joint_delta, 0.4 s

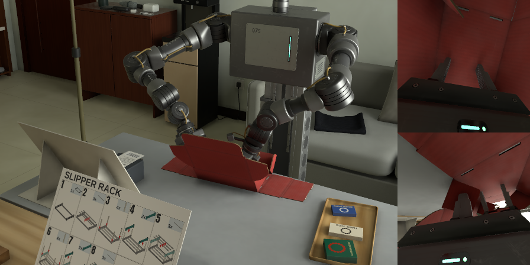R joints 65 41 -92 106 -37 -13 69, 503 -105 820, 21 60 -77, -94 33 0, 0. L joints 80 15 -117 100 -38 -11 -101, 448 9 778, 1 -41 -91, -100 -3 0, 60. Torso joints 741. Base. Camera 2063 700 1684, -82 -43 -39, -47 88 1

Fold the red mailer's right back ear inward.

R496422489450499467524501 L491495496487504500493501 T498 B500500500
